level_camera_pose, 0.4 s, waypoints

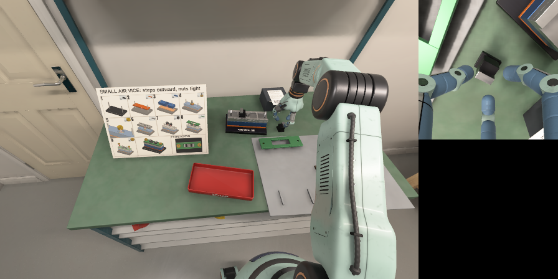R 354 635 612, 0 100 -1, -8 1 100, 41, tips 0 -28 147, 25 15 146, -24 14 147. Base. Head -5 52. Camera 700, 0 79 62, 100 0 0
R589659403500600499492501600041t500500500i500500500m500500500 B500500500 E500500

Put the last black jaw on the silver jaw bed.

R588667403500600499492501600034t500505500i496497501m504497500
